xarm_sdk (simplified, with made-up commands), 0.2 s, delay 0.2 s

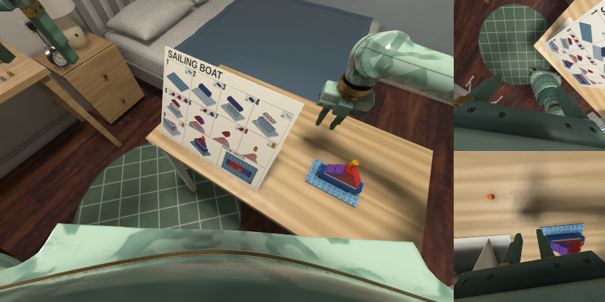R 473 -294 137, -2 -1 -100, -37 -93 1, 30. L 415 329 379, 0 0 -100, 0 -100 0, 110. Base. Camera 139 -21 562, 47 4 -88, 5 -100 -2
right.set_servo_cartesian([472.5, -294.1, 137.1, 179.3, 0.9, -21.6])
right.set_gripper_position(228)
left.set_servo_cartesian([414.9, 329.0, 379.4, -179.9, 0.0, 0.0])
left.set_gripper_position(850)
base.move(0.0, 0.0, 0.0)

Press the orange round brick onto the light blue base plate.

right.set_servo_cartesian([563.1, -254.0, 81.0, 179.5, 0.5, -15.3])
left.set_servo_cartesian([414.9, 329.0, 379.3, -180.0, 0.0, 0.1])
base.move(-0.1, 0.1, 0.0)
